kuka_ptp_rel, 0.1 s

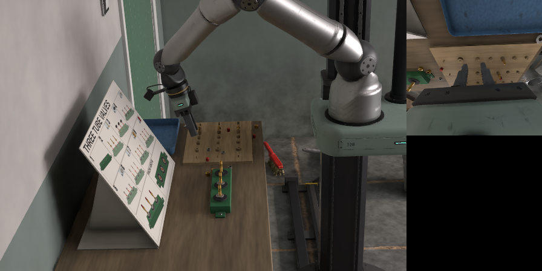R joints 64 49 -41 101 31 60 -33, 0 -464 62, 0 28 -96, -100 -5 -1, 29. Torso joints 522. Base. Camera 1824 -294 893, -90 -7 -42, -5 100 -6

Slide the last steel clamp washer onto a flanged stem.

PTP_REL {A1 2.84, A2 1.93, A3 -0.02, A4 -3.06, A5 -0.58, A6 2.01, A7 -0.89}
